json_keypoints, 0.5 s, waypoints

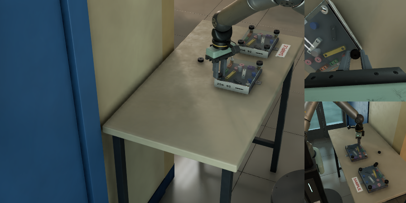R 121 -459 853, 1 0 -100, 88 -47 1, 25. Camera 1689 48 1849, -73 -38 -57, -44 90 -3
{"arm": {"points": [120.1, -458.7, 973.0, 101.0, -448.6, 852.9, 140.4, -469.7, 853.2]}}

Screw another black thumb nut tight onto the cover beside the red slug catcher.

{"arm": {"points": [120.0, -458.8, 973.7, 93.7, -444.9, 853.7, 147.0, -471.7, 853.7]}}
